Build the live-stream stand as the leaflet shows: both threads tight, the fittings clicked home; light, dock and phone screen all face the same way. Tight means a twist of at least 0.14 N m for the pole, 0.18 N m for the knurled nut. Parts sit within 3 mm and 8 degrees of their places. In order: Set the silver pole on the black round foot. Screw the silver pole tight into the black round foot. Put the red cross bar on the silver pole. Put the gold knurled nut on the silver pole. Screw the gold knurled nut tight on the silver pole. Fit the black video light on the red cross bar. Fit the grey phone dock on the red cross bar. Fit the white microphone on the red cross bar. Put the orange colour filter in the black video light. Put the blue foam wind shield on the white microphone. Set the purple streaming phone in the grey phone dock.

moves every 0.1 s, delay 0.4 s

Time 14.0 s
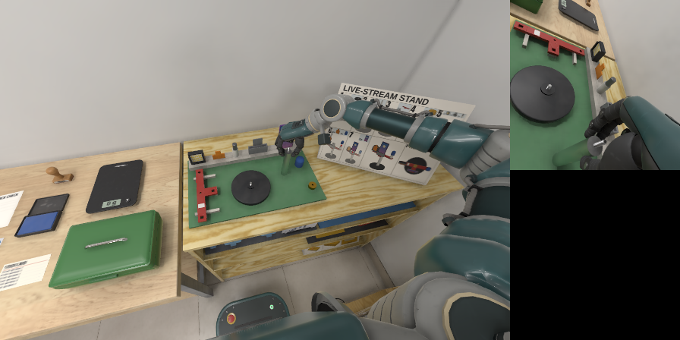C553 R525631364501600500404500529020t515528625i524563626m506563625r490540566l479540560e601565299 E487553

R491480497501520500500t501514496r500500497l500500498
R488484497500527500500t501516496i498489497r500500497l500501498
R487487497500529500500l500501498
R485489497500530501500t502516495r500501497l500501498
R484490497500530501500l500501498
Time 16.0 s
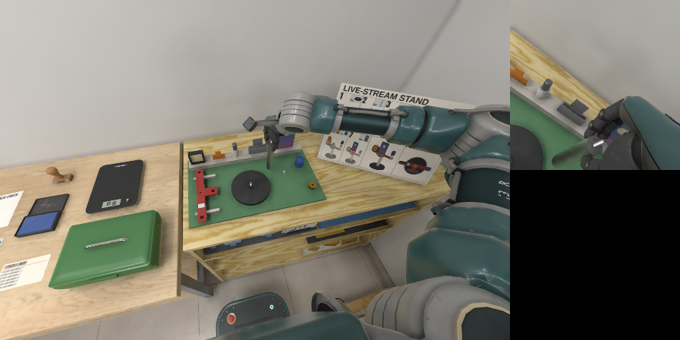C553 R509618360501600500477500597017t515530624i524562626m506561625r490543556l478542550e592561308 E487553

R484499485
hold
R499499498
hold
hold
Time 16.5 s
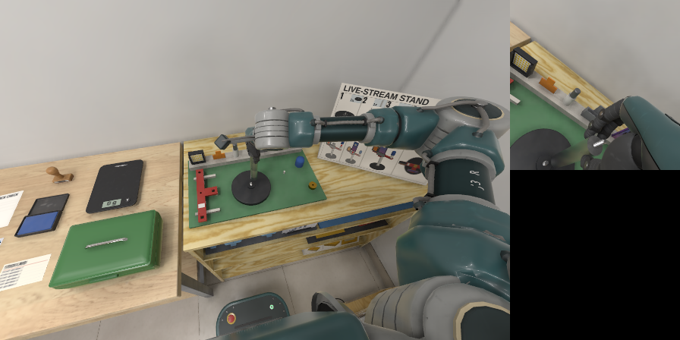C553 R495618347501600502477498597017t515530624i524562626m506561625r490543556l478542550e583562315 E487553

R498503499i497488496
R498508499
R499510499
R499509499
R499507499501500500500
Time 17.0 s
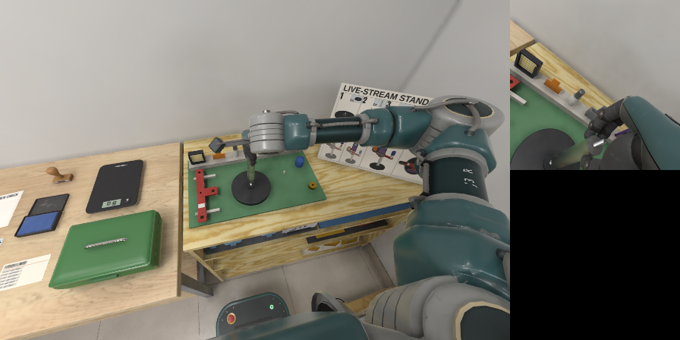C553 R493618346501600502477499597017t515530624i524562626m506561625r490543556l478542550e582562316 E487553

R499507498
R499505498
hold
hold
R499500499
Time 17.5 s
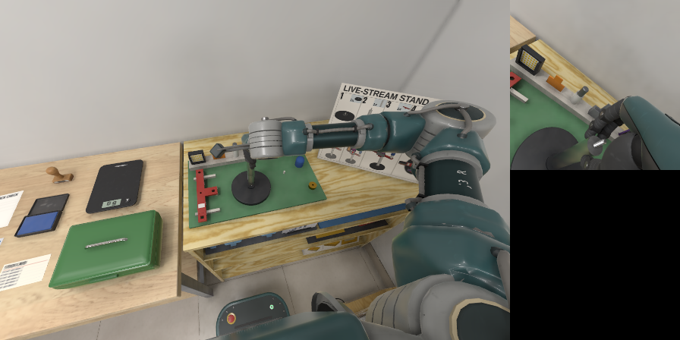C553 R493622346500600502477498597017t515530624i523562626m506561625r490543556l478542550e581564316 E487553

R499502499500504500500
R499502498500521500500e484503510
R499501498500539500500
R499501498500548500500
R499501498500550500500e455507518
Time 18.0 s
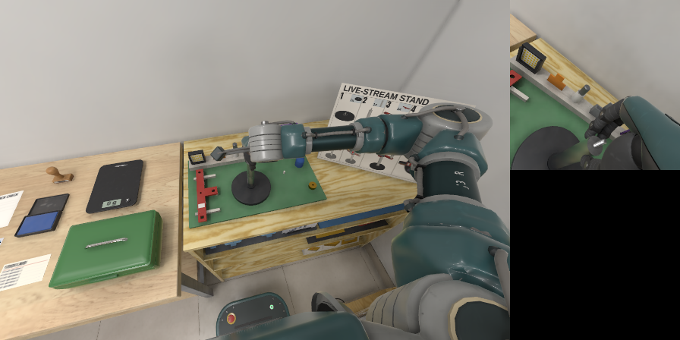C553 R493624346500600502477498597017t515529624i523562626m506561625r490543556l478542550e581565316 E487553

R499501498500550500500e454485518
R499501498500550499500e455471515
R499501498500550499500e457468512
R499501498500547500500
R499500498500530500500
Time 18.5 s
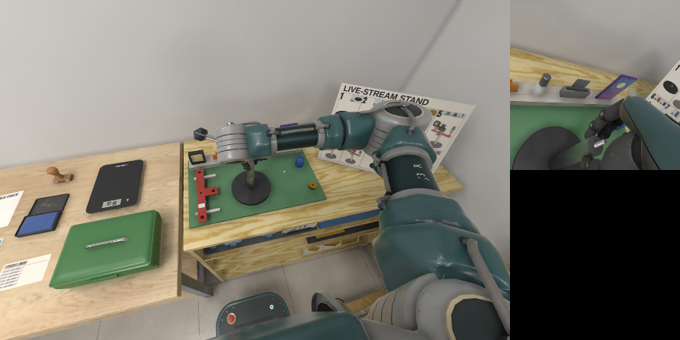C553 R493624346501600501549499587017t514530624i523562626m506561625r490543556l478542550e565569324 E487553

hold
R499500498500502500500
hold
hold
R499501498t502512497i499491497m501496499
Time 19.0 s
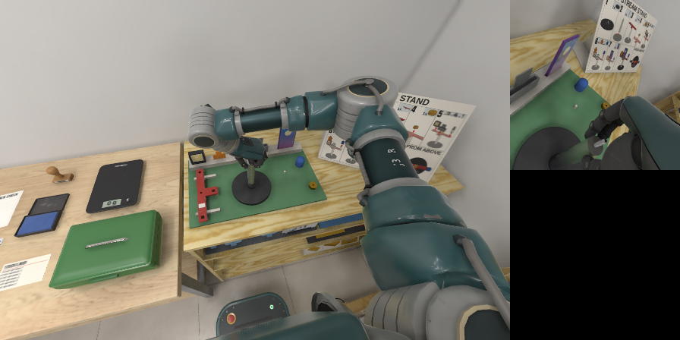C553 R493624346502600500594498533017t514530624i523562626m505561625r490543556l478542550e547560328 E487553

Rt501504499i500497499m500499499
Rt500499500i500501500m500501500
Rt500499500i499501500
Rt500498500i499502500m500502500
Rt500498500i499502500m500502500
Rt500494500i500507500m500507500r500499501l500499501
Ri500507499m500508500r500499502l501497503
Rt500497500r500498506l500499504
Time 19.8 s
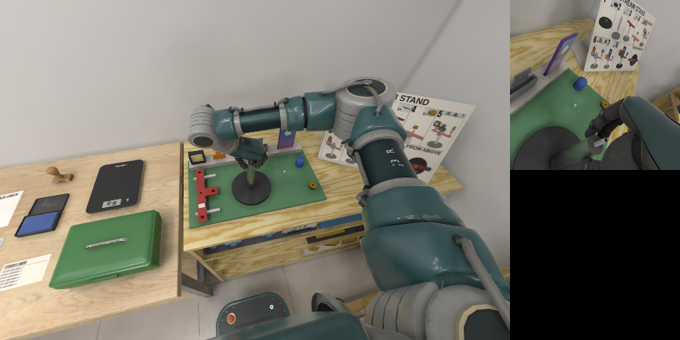C553 R493625345502600500594498533021t515528624i524564626m506562625r490543556l478542550e547561329 E487553

R500499499i500501499r500499504l501498504
R500499499500496500500r500499507l501499505
R500499500500477500500
R500500500500456500500r500499503l500500503e513446495
R501499499500445500500r500500502
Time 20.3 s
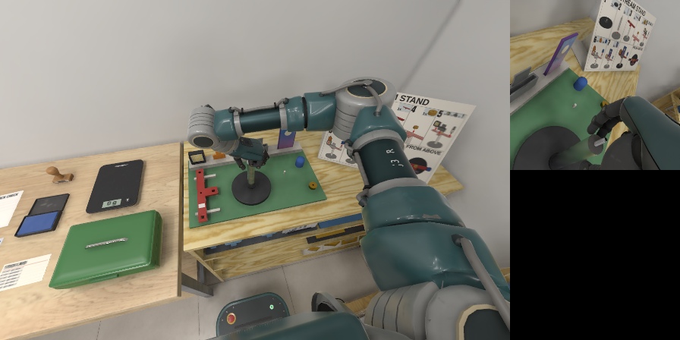C553 R493625345502600500594498533034t514522624i523572625m506571625r490541560l478540554e547561329 E487553

R502497499499444499500r500500501l500500501
R501500499498444500500
R501500501499443500500
R500500500500443500500e553498477
R499499499500444500500
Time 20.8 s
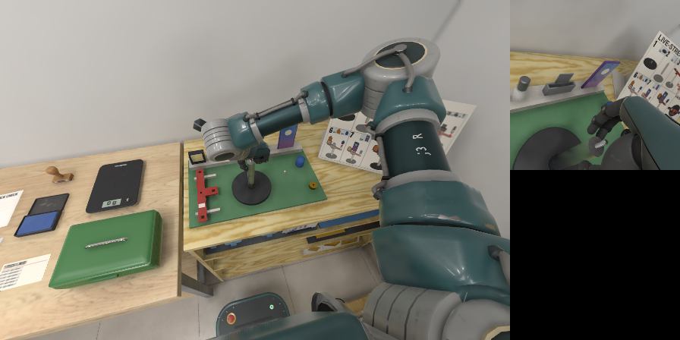C553 R494624346502600501556499583034t514522624i523571625m506571625r490540566l479539559e553545327 E487553

R498499499499449500500
R499500500499454500500e523491483
R499499501500459501500
R498498501500467501500
R499499500500474501500
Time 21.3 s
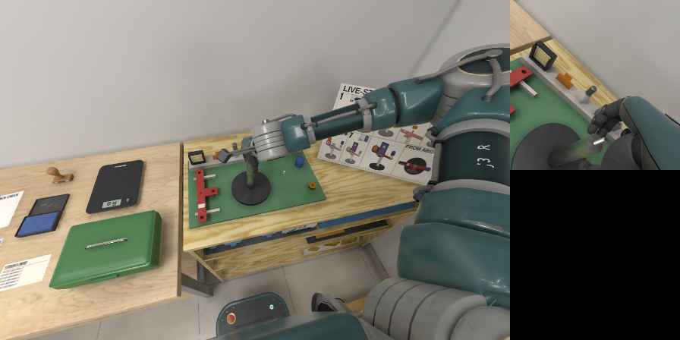C553 R493625346502600500457501590034t514522624i523571625m506571625r490540566l479539559e578544317 E487553

R499500500500476500500e500496499
R499500500500476500500
R499500500500474500500
R499499499500472500500
R499500498499470500500
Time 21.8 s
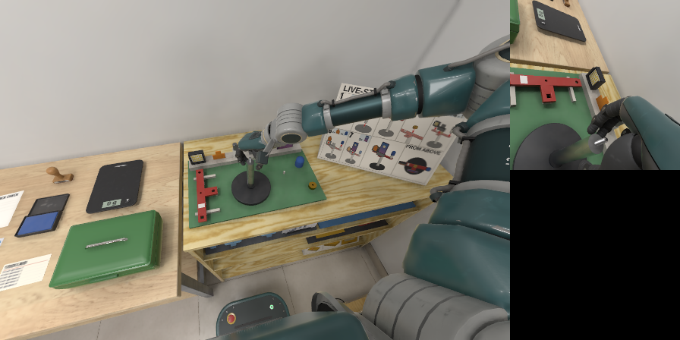C553 R493625346501600500412500547034t514522624i523571625m506571625r490540566l479539559e583537312 E487553

R498499498499469500500
R498499498500462500500
R498500498500454499500e476518517
R498500498500447499500
R497499498500444500500e457508522
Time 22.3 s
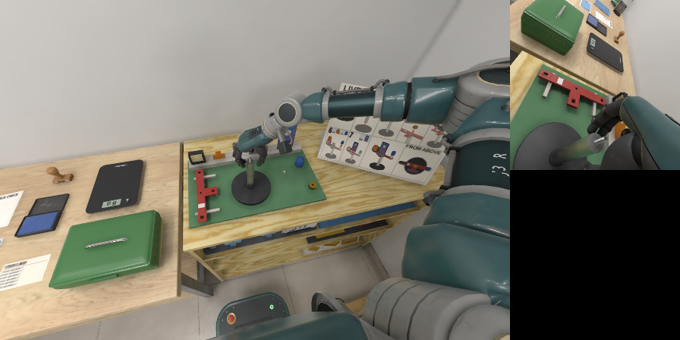C553 R493625347500600500400500499034t514522624i523571625m506571625r490540566l479539559e584546313 E487553

R498500498500443499500
R499499498500443499500
R500500498500443498500e452501514
R500500498501443498500
R500499498501442498500e460495507
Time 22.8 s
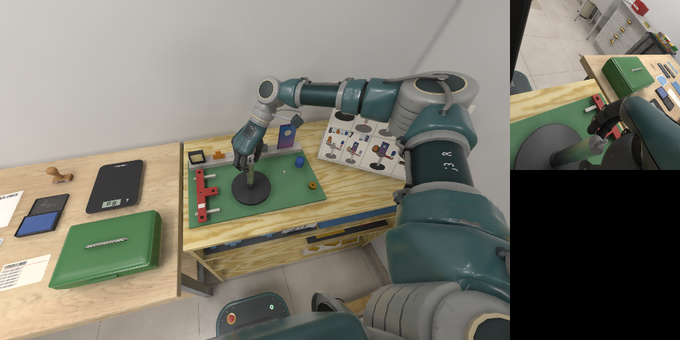C553 R492624346499600500439499421034t514522624i523571625m506571625r490540566l479539559e571555322 E487553

R500500498501443498500e465494505
R500499500501459498500
R500499500501482498500
hold
hold
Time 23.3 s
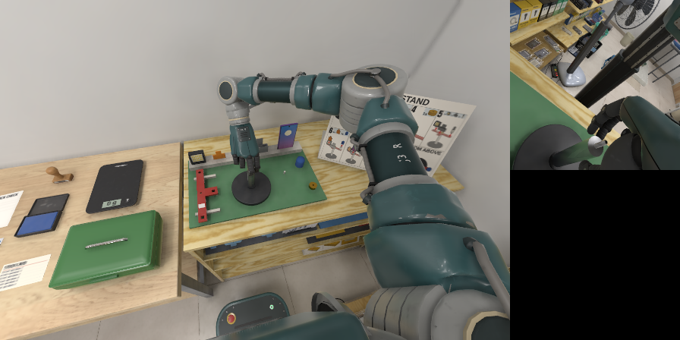C553 R493625345499600499538500407034t514522624i523571625m506571625r490540566l479539559e549555328 E487553

hold
hold
Rt501503500i500498500m501497500
Rt501509500i500492500m501491500
Rt500502500i500497500m500498500
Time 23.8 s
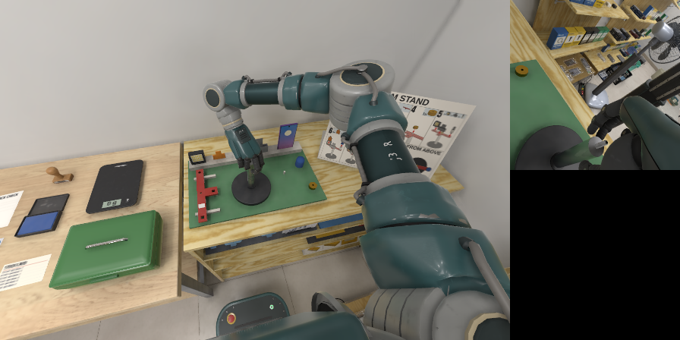C553 R493625346500600499560500420034t514522624i523571625m506571625r490540566l479539559e543554329 E487553

Rt500505499i500499500m500498499r500500499
Rt501509498i500498500m499497499r500500497l501501498
Rt501514497i500494499m500493498
Rr500500497l501500497
Rt501512497i499495499m500495499r500500497l500500498
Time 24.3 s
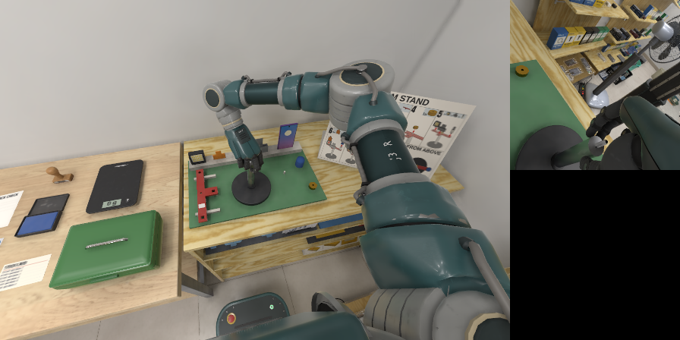C553 R493625346500600500560500420024t515527624i523566625m506566625r490540566l479539559e543554329 E487553

R500500498500506500500t501512497l500500498
R500500498500527500500r500500497l500500498e512503498
R500500498500547501500t501513496m500495498l500501498
R500500498500556501500r500501497l500501498e533506495
R499500498500558500500r500501497l500501498
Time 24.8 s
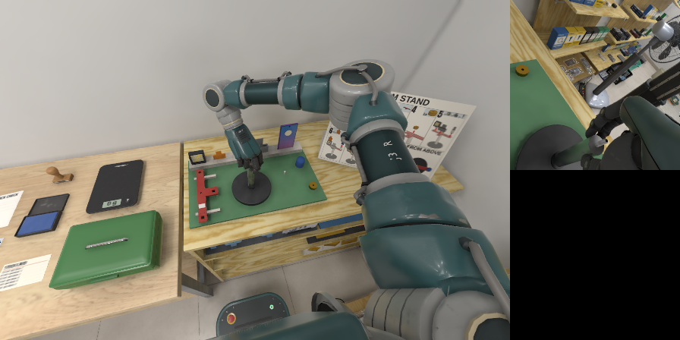C553 R493625346500600500560500420018t515530624i523564625m506564624r490540562l479539556e543554329 E487553

R499500498500558500500e544501488
R499500497500558501500
R499500498500558501500r499501499l500501499e548495481
R499500498500557501500
R499500498501556501500
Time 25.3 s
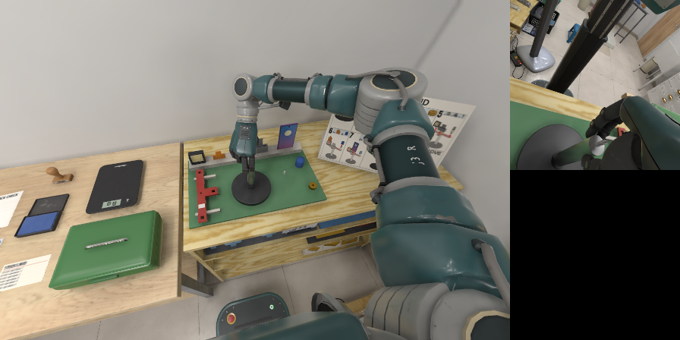C553 R493625346501600500476500403018t515530624i523564625m506563624r490541558l479541552e556556327 E487553

R499500498501553501500e532486480
R499500498500544501500
R498500498500535501500t503512497r500501499e510478490
R498500499501531500500e500469494
R498500499501529500500
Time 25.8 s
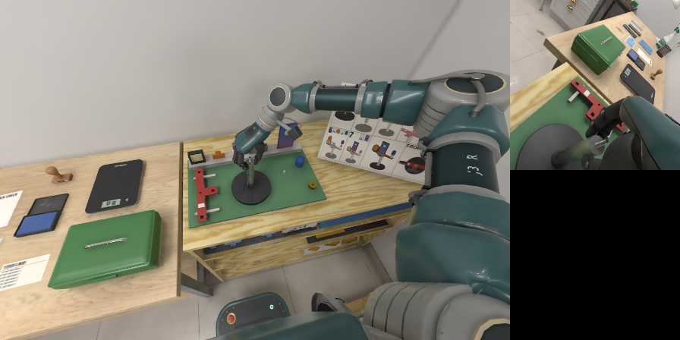C553 R493624346501600500404501470018t514531624i523564625m506564624r490542556l478542551e579552317 E487553

R499500498500527500500e494475497
R499500498500525500500e500493498
R499500498500524500500e508510498
R499500498500524501500e510522499
R498501498500530500500e508532502
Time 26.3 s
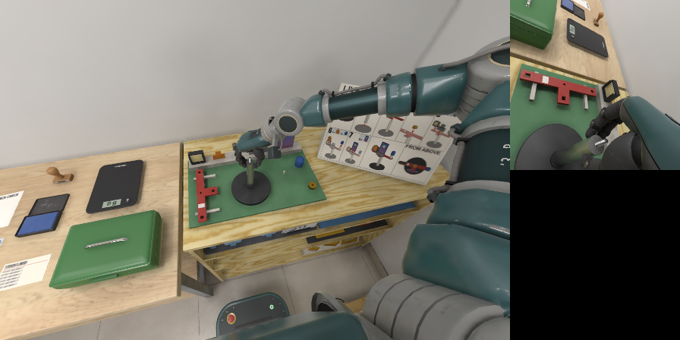C553 R493625346501600499405501531018t515530624i523564625m506563624r490543556l478542551e582539313 E487553

R498501498501540499500
R499500499501548500500
R498500499501554500500
R499500500501557500500
R499500500501558500500e452508524
